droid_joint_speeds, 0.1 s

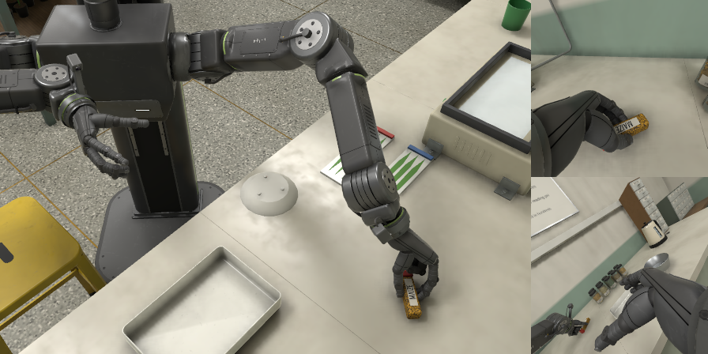R joints 114 29 -93 135 -155 63 0, 420 108 201, 21 97 -16, 98 -21 0, 81, tips 13 -10 103, 18 89 104, 3 90 105, -11 90 102, -24 88 86. L joints -44 131 14 71 -90 44 -63, 613 568 19, 49 -11 -86, -6 -99 9, 19, tips 13 -22 105, 20 -54 106, 5 -54 106, -8 -33 55, -18 -33 50. Torso joints 527. Camera 1011 301 754, -67 3 -74, 4 100 0

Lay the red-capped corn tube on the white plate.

[0.00, 0.00, 0.00, 0.00, 0.00, 0.00, 0.00, 0.00, 0.000, 0.000, 0.000, 0.000, 0.000, 0.000, 0.000, 0.000, 0.000, 0.000, 0.000, 0.000, 0.000, 0.000, 0.000, 0.08, 0.00, 0.01, -0.01, 0.05, 0.07, -0.09, 0.97, 0.000, -0.043, -0.012, 0.000, 0.021, -0.001, 0.000, 0.019, -0.004, 0.000, 0.000, -0.010, 0.000, 0.000, 0.000, 0.000]
